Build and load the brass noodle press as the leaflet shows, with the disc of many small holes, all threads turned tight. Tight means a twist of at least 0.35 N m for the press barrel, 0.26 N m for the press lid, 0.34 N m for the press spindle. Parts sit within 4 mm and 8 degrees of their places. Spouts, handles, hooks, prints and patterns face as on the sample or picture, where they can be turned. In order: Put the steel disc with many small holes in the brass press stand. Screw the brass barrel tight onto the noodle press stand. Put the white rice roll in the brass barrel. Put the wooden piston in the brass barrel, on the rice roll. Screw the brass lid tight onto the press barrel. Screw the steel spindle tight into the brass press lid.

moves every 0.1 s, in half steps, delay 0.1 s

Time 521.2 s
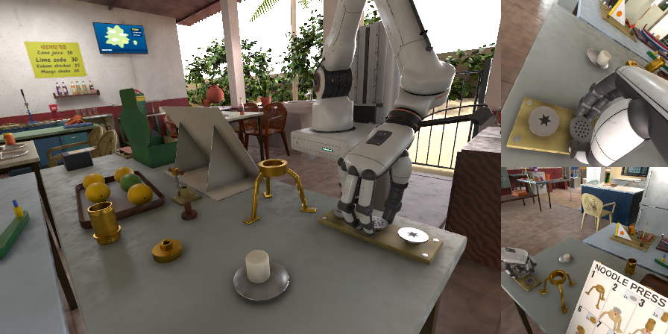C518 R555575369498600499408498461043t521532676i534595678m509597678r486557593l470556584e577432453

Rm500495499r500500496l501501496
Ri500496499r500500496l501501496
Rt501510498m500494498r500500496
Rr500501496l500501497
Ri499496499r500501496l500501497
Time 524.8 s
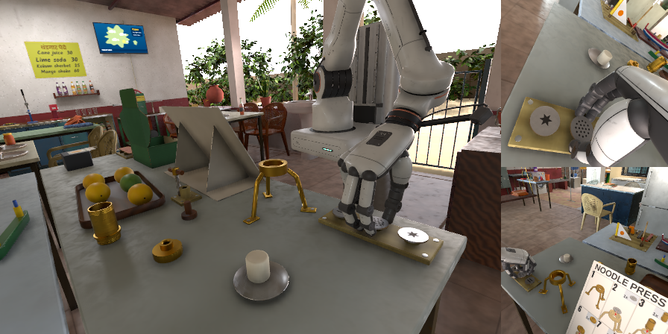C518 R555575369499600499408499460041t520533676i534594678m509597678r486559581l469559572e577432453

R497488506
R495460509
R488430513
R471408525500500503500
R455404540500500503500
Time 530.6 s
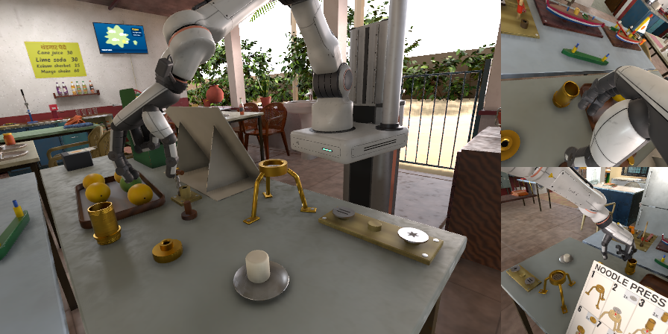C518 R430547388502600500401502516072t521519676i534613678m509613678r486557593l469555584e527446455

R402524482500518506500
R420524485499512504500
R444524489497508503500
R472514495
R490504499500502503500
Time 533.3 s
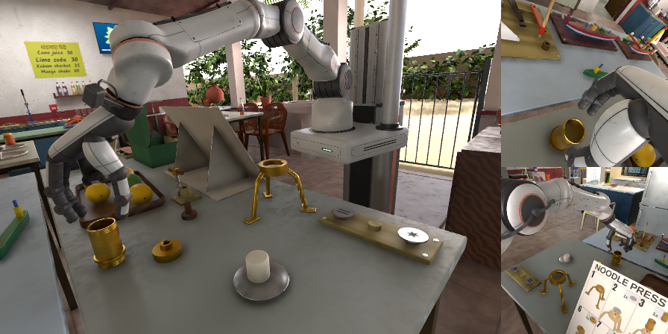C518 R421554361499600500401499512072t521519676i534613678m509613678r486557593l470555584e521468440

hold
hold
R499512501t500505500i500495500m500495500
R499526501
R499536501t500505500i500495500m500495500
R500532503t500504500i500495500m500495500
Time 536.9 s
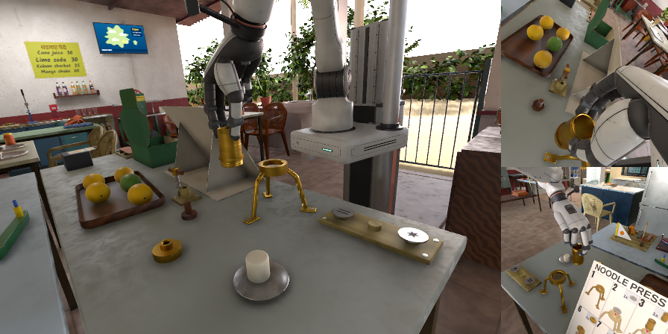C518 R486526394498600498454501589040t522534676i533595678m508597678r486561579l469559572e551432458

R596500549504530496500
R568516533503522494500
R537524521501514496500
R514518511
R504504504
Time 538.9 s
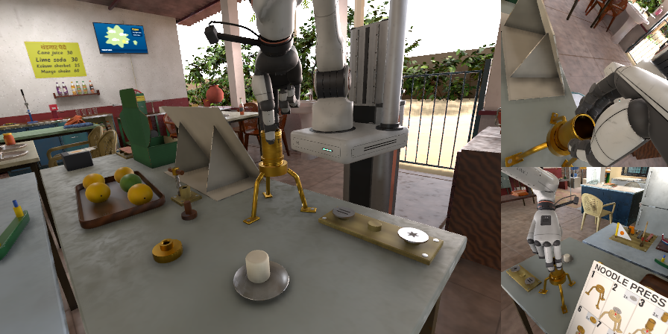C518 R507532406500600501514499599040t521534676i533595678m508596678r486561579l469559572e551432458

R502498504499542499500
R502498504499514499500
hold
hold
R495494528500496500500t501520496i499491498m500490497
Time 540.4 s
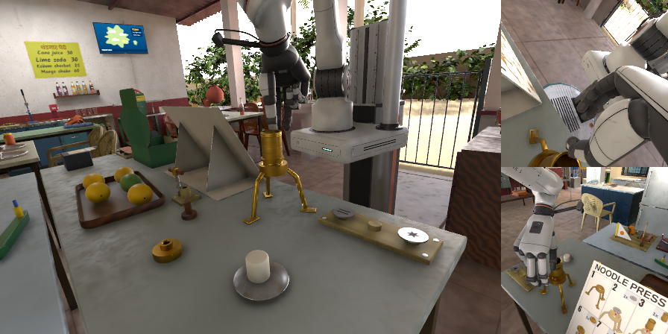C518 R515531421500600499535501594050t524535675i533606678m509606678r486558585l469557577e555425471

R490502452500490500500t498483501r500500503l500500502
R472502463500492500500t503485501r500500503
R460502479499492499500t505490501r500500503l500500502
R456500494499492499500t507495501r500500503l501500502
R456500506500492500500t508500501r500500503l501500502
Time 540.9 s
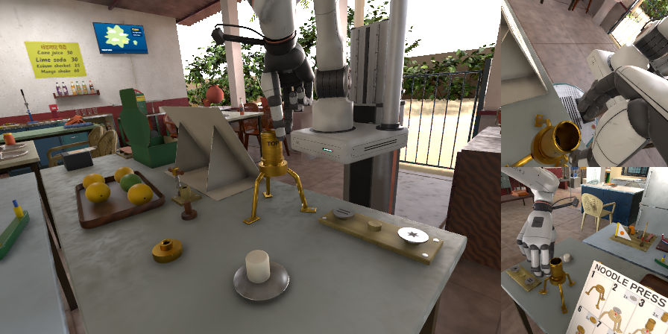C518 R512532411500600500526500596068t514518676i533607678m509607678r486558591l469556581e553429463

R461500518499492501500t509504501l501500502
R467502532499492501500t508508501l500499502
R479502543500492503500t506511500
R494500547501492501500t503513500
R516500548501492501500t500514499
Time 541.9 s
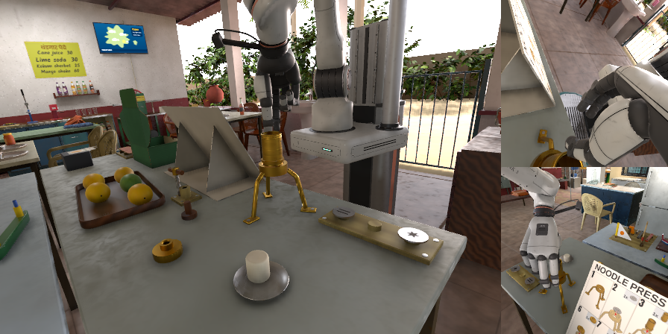C518 R511532422500600499511501599048t525537675i533607678m509607678r486557594l470555584e557424471

R510504454501490499500t494488501
R490502455500490500500t498484502
R472502463500490500500t502484502
R460500476500492500500t507487501
R455500493500492500500t510493501
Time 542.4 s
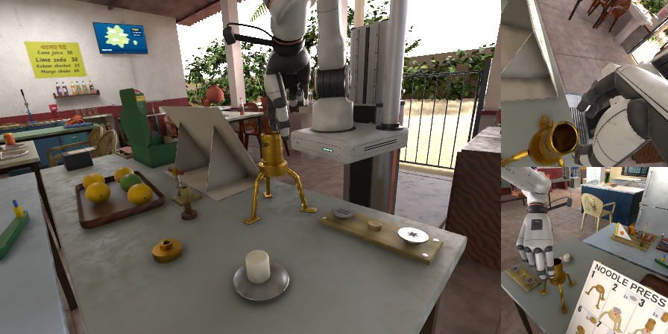C518 R512532412500600500503500600061t511525676i533607678m509607678r486557594l470555584e556427465

R453502506499492501500t512499501
R458502521499492501500t511505500
R466502534499492501500t508509500
R476502546500492500500t505512500
R489500553501492501500t501513500
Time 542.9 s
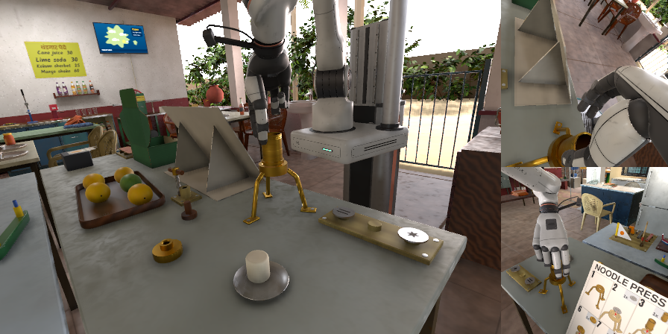C518 R501533413500600499496501600071t525514677i533607678m509607678r486557594l470555584e553428465

R513500553501492501500t498513499
R537498546501492501500t496509499
R553498522501492501500t495504499
R558498497501490501500t495501500
R547500473501490499500t496497500
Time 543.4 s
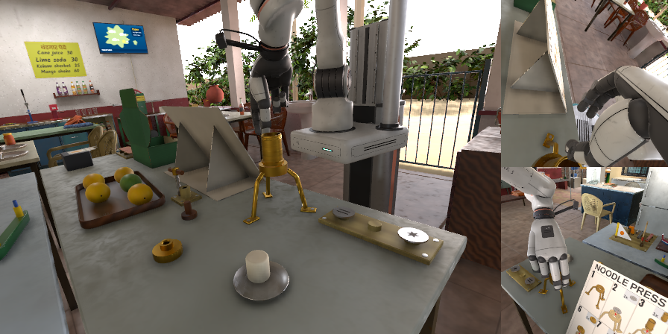C518 R506533424500600499489501599054t525531676i533607678m509607678r486557594l470555584e558423474

R534500455501492499500t497494501
R511500447500492500500t499492501
R491500442500492500500t500490501
R470502444499492499500t502490501
R459506448499492499500t505489502
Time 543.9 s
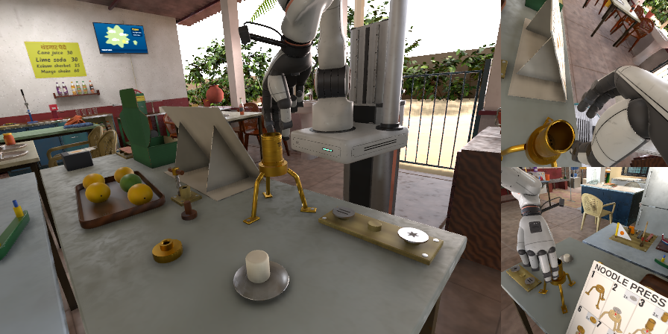C518 R513533414500600500481500598054t516532676i533607678m509607678r486557594l470555584e559425468

R469506468t506494501
Rt502501500
Rt500504500
R502498504499498501500
R500498503t499504500i500498501m500497500
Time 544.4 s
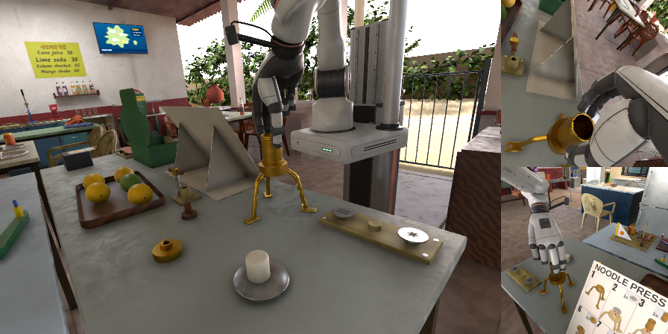C518 R507534406500600500478500598063t522523677i533607678m509607678r486557594l470555584e556429462

Rt500506500i500496501m500495500
R499496501t500506500i500495500m500495500
Rt500506500i500493500m500495500
Rt500505500i500493500m500495500
Rt500505500i500494500m500495500
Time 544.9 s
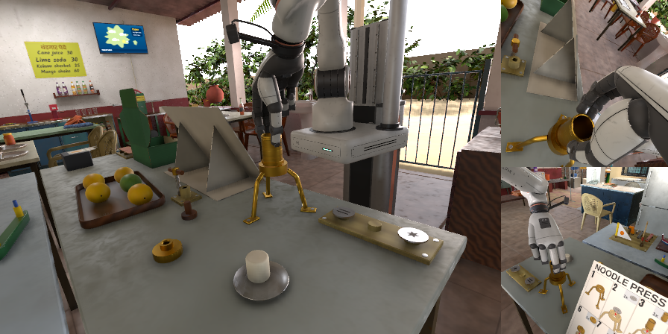C518 R507534406500600500477500597049t522531677i533601678m509601678r486557594l470555584e556428462

Rt500500499i500493500m500494500
Rt500509498i500495499m500496499
R501498501500502500500t501524494i499489497m499491496r500500496l500501497
R501498501499516499500t503538489i498484495m499485494l501500496
R501498501499530499500t504540487i497481494m499482493r500500496l501501496
R502498504500536500500t505540488i497480494m499481493r500500496l501501496
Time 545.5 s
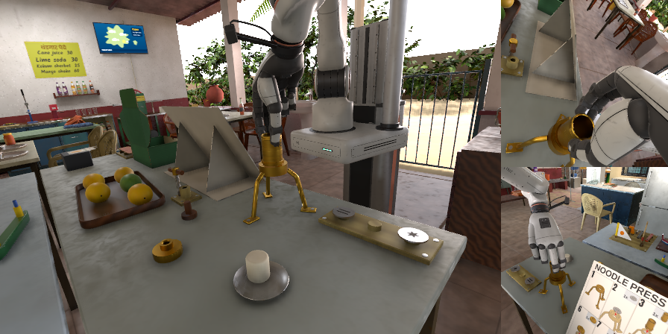C518 R507534406500600500482500598041t521534676i534596678m509598678r486557591l470556582e555429461

R503496503500538500500r500500496
R503496503499538499500t509539487r500501496l500501497
R504498504499536499500t511539487m499480492r500501496l500501497
R506498503499528499500
R506496503499520499500t515539487m499479492r499501496l500501497
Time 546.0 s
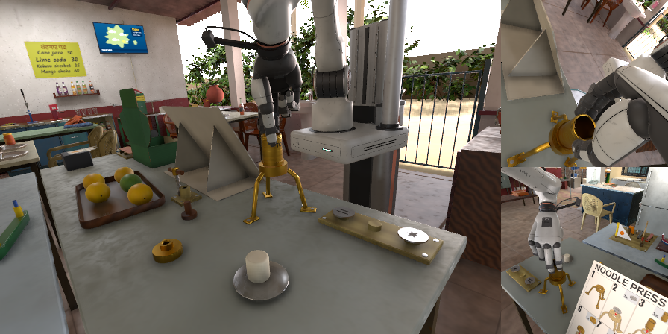C518 R506534406499600500514500599039t514535676i535594678m509598678r486558585l470558576e551432458

R506496503499518499500
R501498501500496500500t517539487r499501497l500501498
hold
Rt517539487i496481494r500502499
R500498503
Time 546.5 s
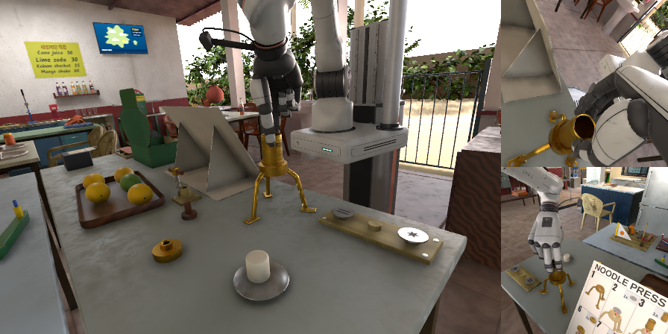C518 R506534406500600501517500599040t516536676i535594678m509598678r486559580l469559573e550432457

hold
Rt510522495i497489497m499488496
R500496503t501502500i500499500m500499500r500499500
Rt500499500i500501500m500501500
R500494503t501499500i500501500m500501500
Rt501499500i500502500m500501500
R502494504t501498500i500502500m500502500
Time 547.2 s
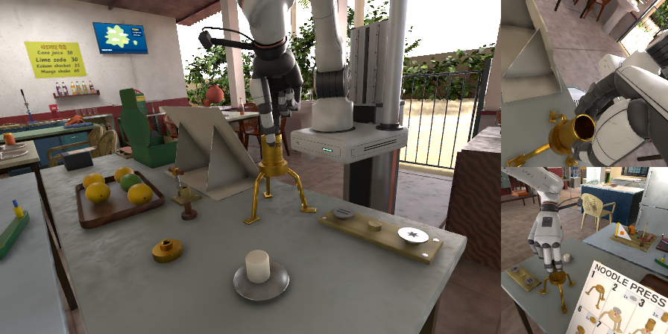C518 R506534406500600500518500598044t515533676i535596678m509601679r486559580l469559573e550432458

R502486504t503493499i499509499m500507499r500499503l501498503
R500472503t504493500i499509499m500508499r500499505l501496504
R497458483500492500500t504495501i499507500m500504500l501498507
R490450447500480500500t503499500m500499500r500499508
R482458411500468500500t502501500m500498500l500500503
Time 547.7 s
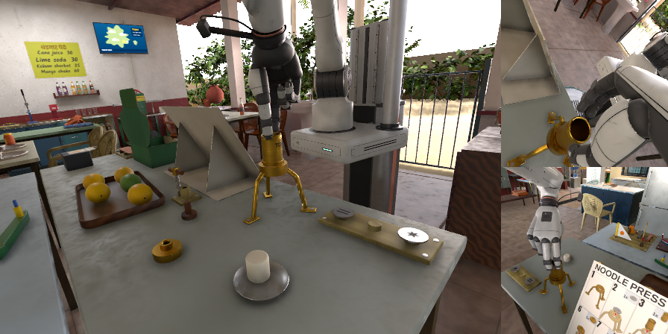C518 R506528404500600500516500599061t519526676i534606678m509608678r486558585l470556577e551432458

R475484389500458500500r500499506l500500502
R474512379499452501500l500500502
R474530379499448501500r500500502l501500502
R475542386497446503500l501500503
R475554392496444502500r500500501
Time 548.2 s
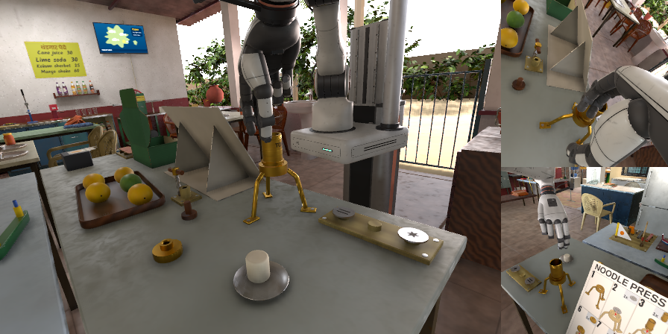C518 R500526375501600501478499598059t521526676i534607678m509607678r486557593l469556582e548448439

R477568396496444502500
R479584406494446503500
R485594423494450503500
R488602442494456503500
R493594461494466503500
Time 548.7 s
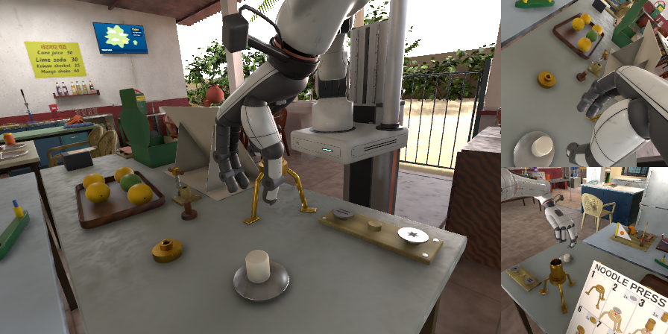C518 R494549347501600502431499573059t521526676i534607678m509607678r486557594l470556584e549469424

R497572480496478502500
R500544494496486502500
R500520500
hold
hold
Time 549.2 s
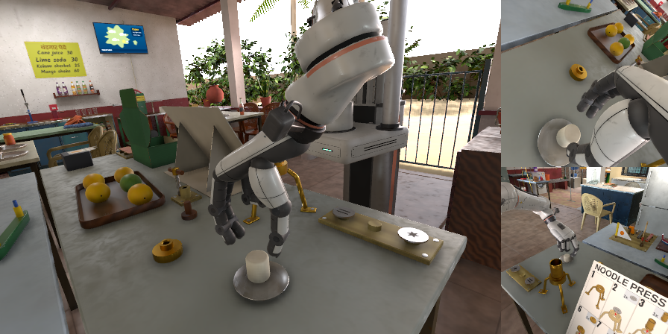C518 R493563343500600500421500561059t521526676i534607678m509607678r486557594l470556584e550471423

hold
hold
R503510500t500502500i500497500m500498500
R506522497500498500500t500504500i500495500m500495500
R504528498t500504500i500495500
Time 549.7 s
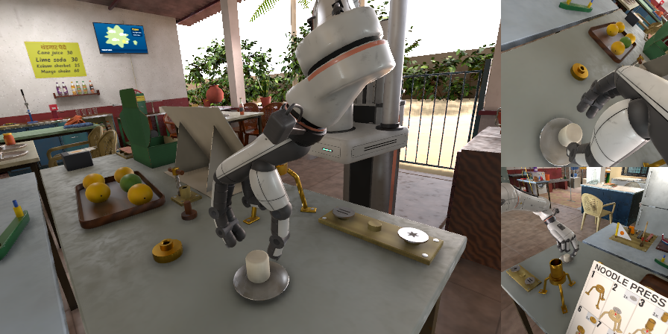C518 R493565343500600500421500561057t521527676i534605678m509605678r486557594l470556584e550471423

R503524500500498500500t500504500i500495500m500495500
R501518501t500504500i500495500m500495500
R501514501i500495500m500495500
Rt500504500i500495500m500495500
Rt500504500i500495500m500495500
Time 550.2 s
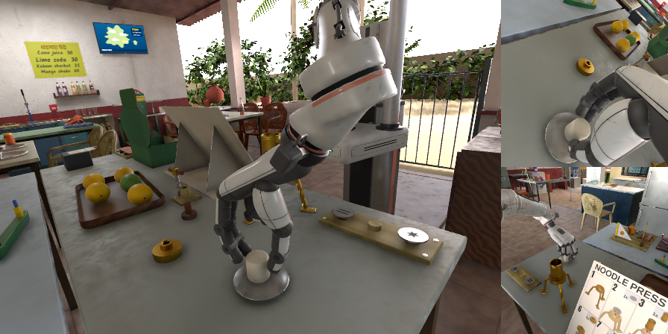C518 R493571342500600500420500560042t521533676i534597678m509597678r486557594l470556584e550474421

Rt500504500i500495500m500495500
R502498504t500504500i500495500m500495500
Rt500504500i500494500m500495500
Rt500499500i500494500m499500500
Rt500501500i500499500m500499500
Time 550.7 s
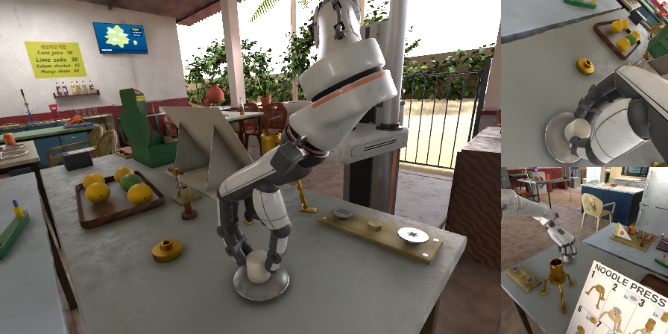C518 R494571342500600500420500560031t522537677i534589678m509591678r486557594l470556584e550474421

Rt500504499i499500499m500498499r500500498l500500499
Ri499500499r500501497l500500498
Rt500505499r500501496l500500497
Rt500504500i500498500
Rl501500498
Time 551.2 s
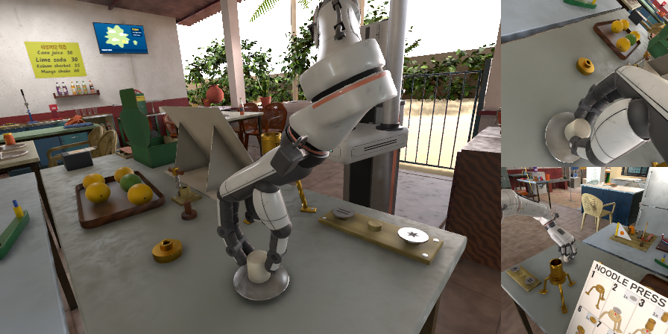C518 R494571342500600500420500560030t522538676i533589678m509590678r486558590l470556582e550474421

Rr499500499
hold
R500496503
R500482503
R500464503
R499434513
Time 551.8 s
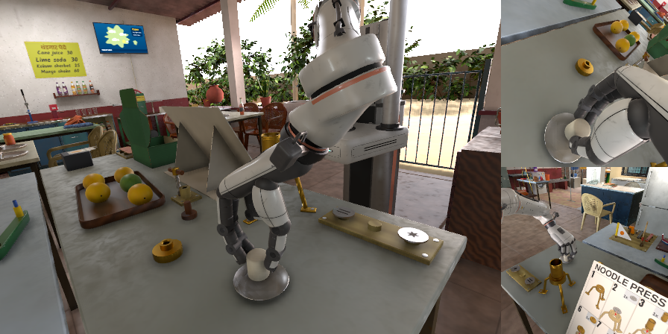C518 R493568342500600500420500560030t522539677i534589678m509590678r486558589l470556581e550473422

R497410527
R499394551
R506394572
R513398586
R517402596
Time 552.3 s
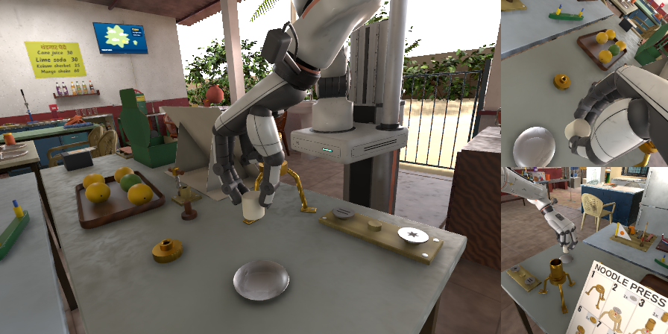C518 R494545354500600499420501560029t522539677i534589678m509590678r486558589l470556580e552454432

R520410604
R525416608
R529424615
R532432618
R533450619
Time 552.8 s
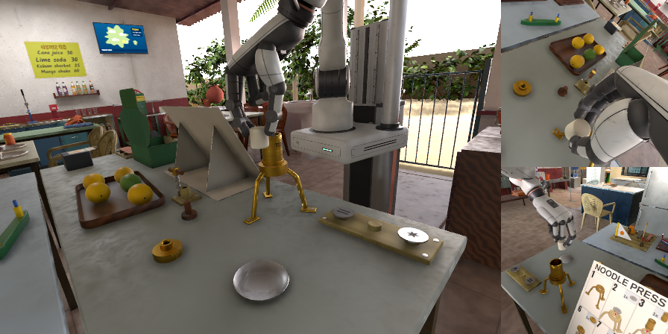C518 R500522383500600498420501560029t522539677i534589678m509590678r486558589l470556580e559429460

R535468615
R528496587
R519518553
R509520525
R503506508
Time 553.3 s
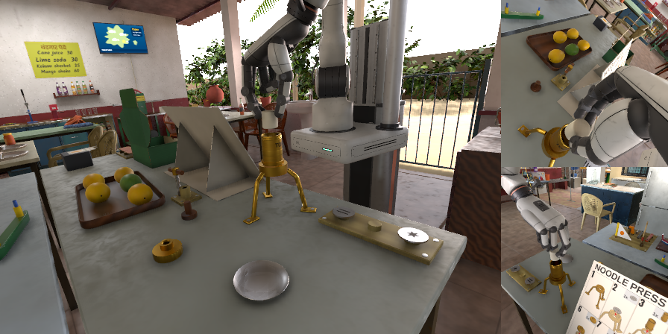C518 R507519405500600499420501560029t522539677i534589678m509590678r486558589l470556580e566420483

R500500503
hold
hold
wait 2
R499500501
hold
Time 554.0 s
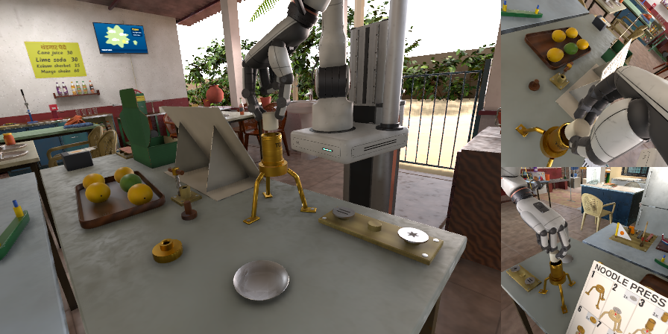C518 R507520405500600500420500560029t522539677i534589678m509590678r486558589l470556580e566420482

hold
hold
R499502504
R499508504
R500510503
R500510503
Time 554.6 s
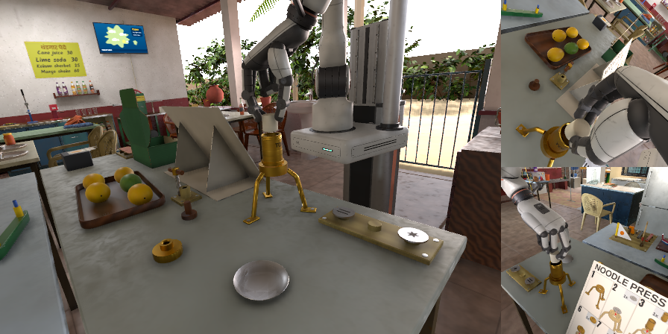C518 R506521405500600500420500560029t522539677i534589678m509590678r486558589l470556580e566420482

R500514503
R500518503
R500520503
R500518503
R500512503
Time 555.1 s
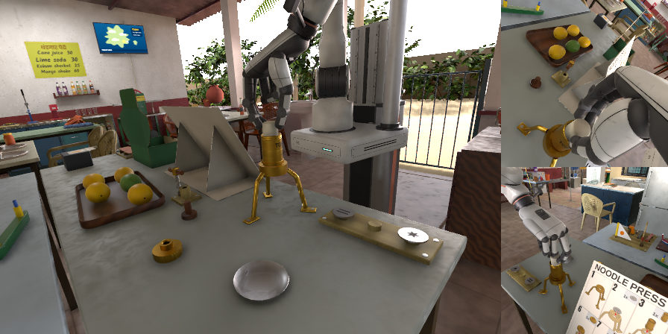C518 R506526405500600500420500560029t522539677i534589678m509590678r486558589l470556580e565421480

hold
hold
hold
R500496503t500501500i500499500m500499500
Rt501500500i500499500m500499500
R500494503t500499500i500501500m500501500
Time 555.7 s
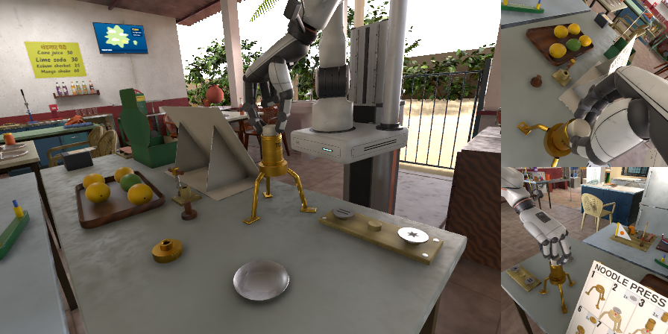C518 R506527405500600500420500560030t522539677i534589678m509590678r486558589l470556580e565421479

Rt500498500i500502500m500502500
R500496503t500498500i500503500m500503500
R499494501t500497500i500505500m500504500r500500501
R492484500t500497500i500507500m500506500r500500503l500500502
R477478495t500499500m500504500
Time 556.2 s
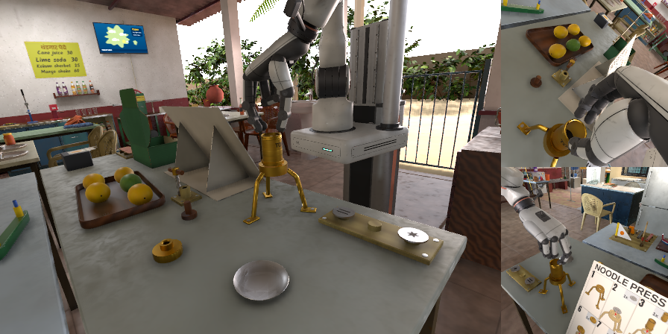C518 R506526405500600500420500560036t522536677i534592678m509594678r486558589l470556580e565421480

R442488486r500500503l500500503
R410506479
R389530481r500500502
R386548487l501500501
R389562492
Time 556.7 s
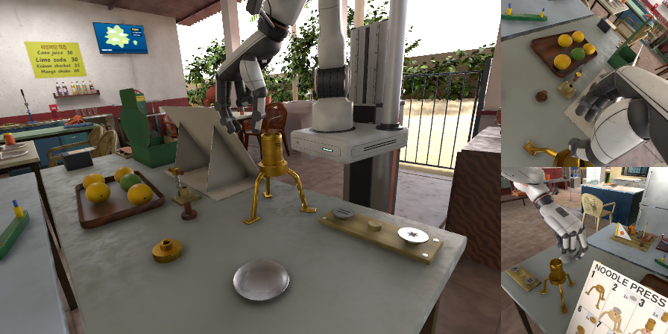C518 R488527401501600501420500560042t522535677i534597678m509597678r486557593l469556584e558424472

R395568495
R401576500
R405584507
R418588514
R434586518
